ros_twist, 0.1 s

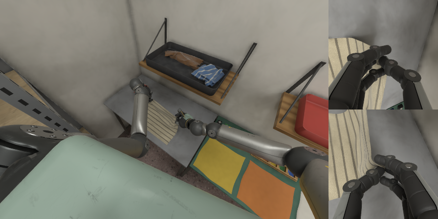R 552 100 139, 52 52 -68, 84 -47 29, 0, tips 0 -6 145, 23 -6 144, 0 10 149, -23 -1 144. L 629 365 137, 40 -6 -92, 88 -27 40, 0, tips 0 1 143, 23 4 144, 0 -13 151, -23 2 144. Base. Head 23 54. Camera 122 29 829, 53 22 -82, 39 -92 0

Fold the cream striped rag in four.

right_twist: {linear: {x: -0.041, y: 0.010, z: -0.045}, angular: {x: 0.00, y: 0.00, z: 0.00}}
right_gripper: {position: 0.000}
right_thumb: {thumb_x: 0.000, thumb_y: 0.000, thumb_z: 0.000}
right_index: {index_x: 0.000, index_y: 0.000, index_z: 0.000}
right_middle: {middle_x: 0.000, middle_y: 0.000, middle_z: 0.000}
right_ring: {ring_x: 0.000, ring_y: 0.000, ring_z: 0.000}
left_twist: {linear: {x: -0.054, y: 0.014, z: -0.051}, angular: {x: 0.00, y: 0.00, z: 0.00}}
left_gripper: {position: 0.000}
left_thumb: {thumb_x: 0.000, thumb_y: 0.000, thumb_z: 0.000}
left_index: {index_x: 0.000, index_y: 0.000, index_z: 0.000}
left_middle: {middle_x: 0.000, middle_y: 0.000, middle_z: 0.000}
left_ring: {ring_x: 0.000, ring_y: 0.000, ring_z: 0.000}
cmd_vel: {linear: {x: 0.000, y: 0.000}, angular: {z: 0.00}}
head: {pan: 0.00, tilt: 0.00}
